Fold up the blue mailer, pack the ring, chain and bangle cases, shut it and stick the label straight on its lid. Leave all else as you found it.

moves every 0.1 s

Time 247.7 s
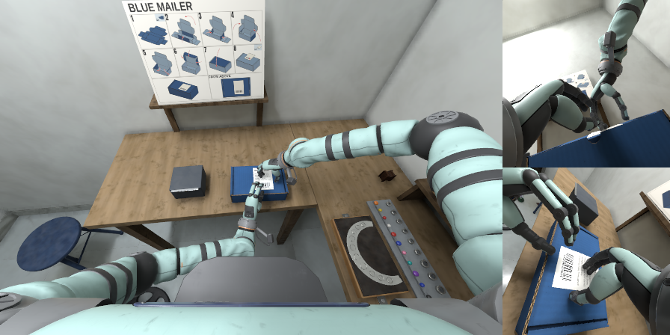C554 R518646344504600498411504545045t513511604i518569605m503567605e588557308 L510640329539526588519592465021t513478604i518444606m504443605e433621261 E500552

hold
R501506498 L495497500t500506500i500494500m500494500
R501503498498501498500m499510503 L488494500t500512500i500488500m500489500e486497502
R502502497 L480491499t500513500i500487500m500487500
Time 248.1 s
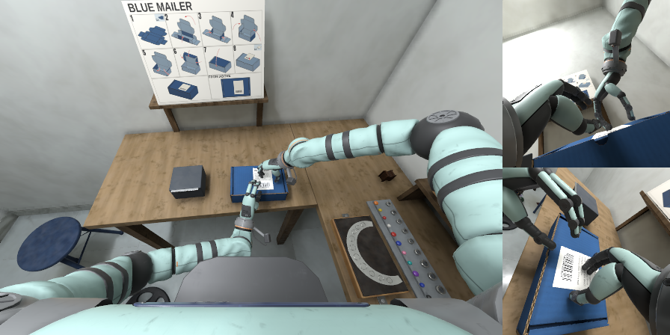C554 R518646344505600498411505545044t513511604i518567605m503568606e588557308 L506639328539526588519592465036t513485604i518436606m504436605e430620261 E500552

R501503494i500501500 L471487499
R500503490 L465485498
R500504485m501507501 L463484498
R500504482m501505501 L463484499e465487498
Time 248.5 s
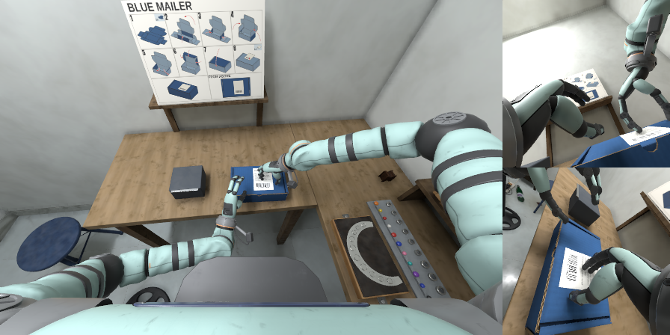C554 R518646340505600498411505546048t513511604i518568605m501575606e590557307 L491633327539527588518592464049t513492604i518430606m504429605e415617258 E500552

R501504481m502502501 L464486499e467485499
R502504481m502499501 L464487499e468484498
R501504481m503496501 L464487500
R501503483m503494500 L468488500
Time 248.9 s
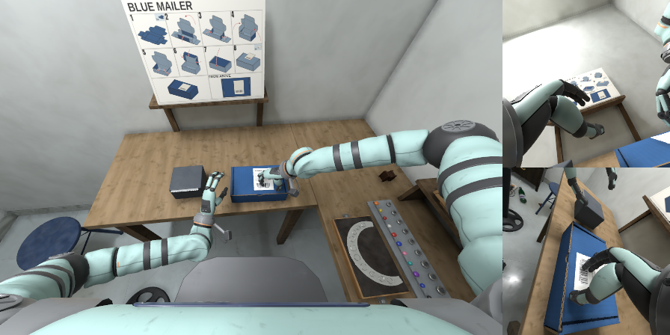C554 R518646333505600498411505546049t513511604i518568605m502576606e594559304 L475627327539526588518592464049t513492604i518430606m504429605e400610257 E500552

R502503487m503492500 L476490500
R501503493m502492500 L485494500
R501502501m501493500 L494497500
R501502507m501494500
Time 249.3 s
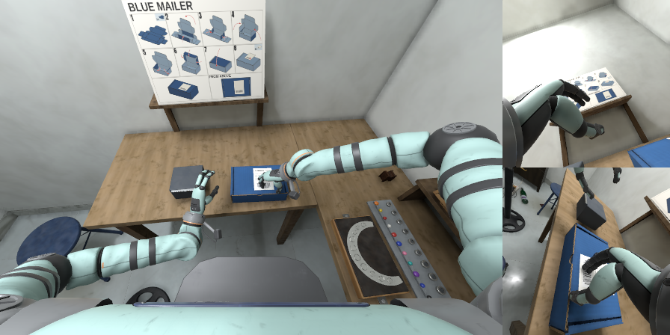C554 R518646333505600497411506545045t513510604i518568605m505569605e595560304 L470625327539526588519592465049t513492604i518430606m504429605e394606256 E500552

R501502514m500495500
R501501517
R501501518
R501501519m499503501
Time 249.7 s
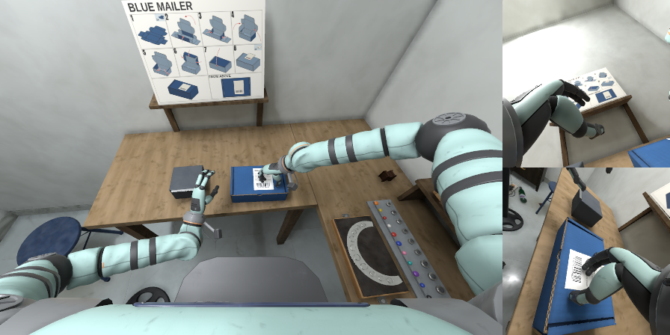C554 R518646340505600497411506545041t513511604i518567605m505563605e590557307 L470625328539526588519592465049t513492604i518430606m504429605e394606256 E500552

R500501519i499502500m499505501
R500501519i499502501m499506501e486497506
R500502519i499503501m499507501
R501502517m498507501
